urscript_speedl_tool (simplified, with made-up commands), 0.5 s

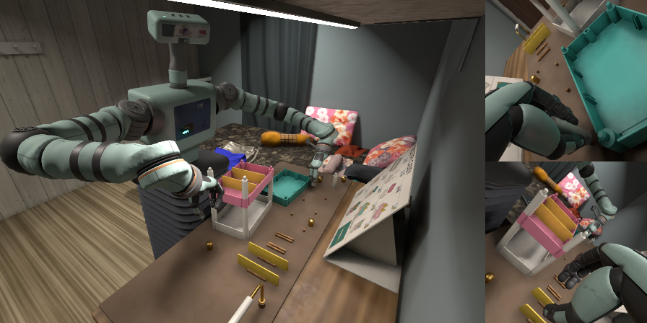R -88 340 442, 5 100 7, 55 -9 83, 30, tips 13 18 104, 18 61 105, 4 61 105. L 293 517 874, 0 100 0, 48 0 88, 11, tips 14 -28 104, 18 -51 105, 4 -52 105. Base. Camera 1374, -1 44 90, 100 2 0

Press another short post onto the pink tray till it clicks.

right: speedl(in_tool([0.000, 0.000, 0.000, 0.00, 0.00, 0.00]), a=5)
right: rq_move(158)
right: set_thumb([0.000, 0.000, 0.000])
right: set_index([0.000, 0.000, 0.000])
right: set_middle([0.000, 0.000, 0.000])
left: speedl(in_tool([0.068, -0.111, -0.144, 0.01, 0.01, 0.34]), a=5)
left: rq_move(255)
left: set_thumb([-0.001, -0.006, -0.002])
left: set_index([-0.001, 0.004, -0.001])
left: set_middle([-0.001, 0.005, -0.003])
set_base([0.000, 0.000, 0.000])
